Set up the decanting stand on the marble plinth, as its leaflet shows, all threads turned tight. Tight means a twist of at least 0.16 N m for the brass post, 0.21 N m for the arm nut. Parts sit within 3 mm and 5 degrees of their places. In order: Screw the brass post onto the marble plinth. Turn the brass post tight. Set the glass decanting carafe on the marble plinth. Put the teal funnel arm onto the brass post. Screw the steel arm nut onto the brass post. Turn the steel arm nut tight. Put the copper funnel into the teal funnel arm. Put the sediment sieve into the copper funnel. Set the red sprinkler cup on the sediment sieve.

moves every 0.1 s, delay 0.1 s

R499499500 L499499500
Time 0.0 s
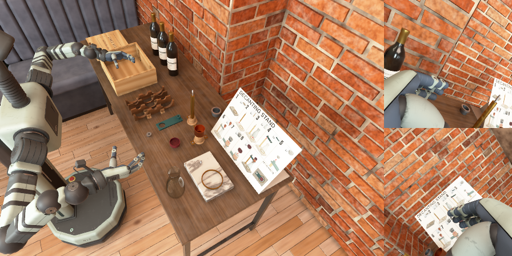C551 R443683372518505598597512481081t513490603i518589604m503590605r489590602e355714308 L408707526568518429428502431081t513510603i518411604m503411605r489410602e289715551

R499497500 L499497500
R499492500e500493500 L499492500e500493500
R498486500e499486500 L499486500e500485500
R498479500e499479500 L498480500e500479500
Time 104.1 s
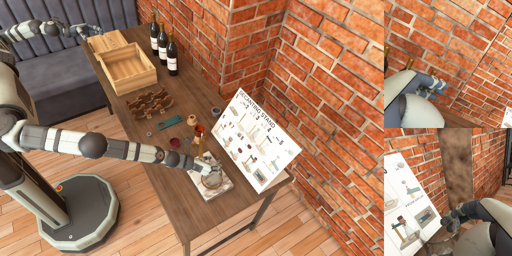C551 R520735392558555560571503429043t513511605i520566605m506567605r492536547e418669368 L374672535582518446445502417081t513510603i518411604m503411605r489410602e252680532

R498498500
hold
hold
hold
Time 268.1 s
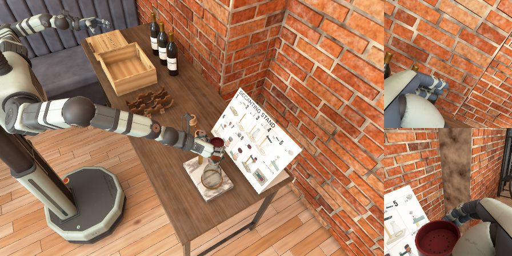C551 R520703393557561556571498429051t513506605i520569606m505569605r492536547e416636374 L381672550582518446445502417081t513510603i518411604m503411605r489410602e259680547

R499503498
R499504499
R499504500
R499504499
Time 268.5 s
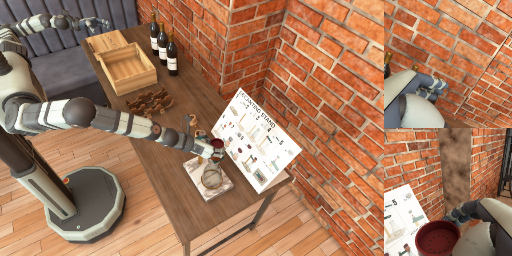C551 R520704393557561556571498429051t513506605i520569606m505569605r492536547e416637374 L381672550582518446445502417081t513510603i518411604m503411605r489410602e259680547

R498503498
R498503499
R498503499
R499502500
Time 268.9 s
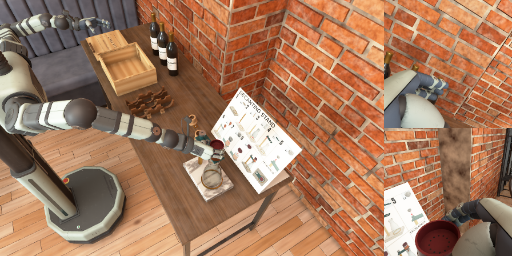C551 R520706393557561556571498429051t513506605i520569606m505569605r492536547e416638374 L381672550582518446445502417081t513510603i518411604m503411605r489410602e259680547

Rt499511499r499501500
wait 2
Rt499506500i500497500m500497500
Rt500500501i500500501m500499500r501499500
Rt500499500i500501500m500501500
hold
Rt500499500i500501500m500501500
Ri500502500m500501500
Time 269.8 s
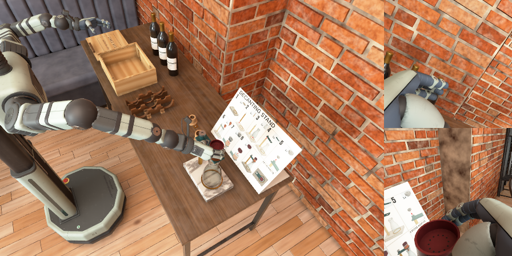C551 R520706393557561556571498429054t514504604i520571606m505571605r492536547e417638374 L381672550582518446445502417081t513510603i518411604m503411605r489410602e259680547

R499499499t500495500i500505500m500506500
Rt499493500i500508500m500511500r500499504
Rt499491500i500511500m500512500r500498505
Rt499492500i500509500m500509500r500498505
Ri500505499r500499505
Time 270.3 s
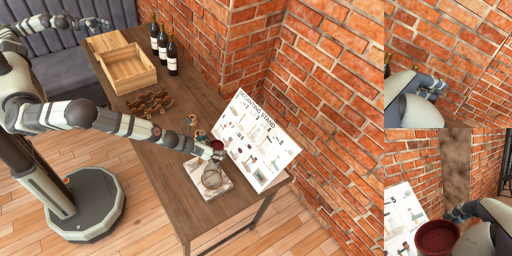C551 R520707393557561556571498429074t513495605i520582606m505583605r492534551e417638374 L381672550582518446445502417081t513510603i518411604m503411605r489410602e259680547

Rt500499500r500500504
hold
hold
R496497497
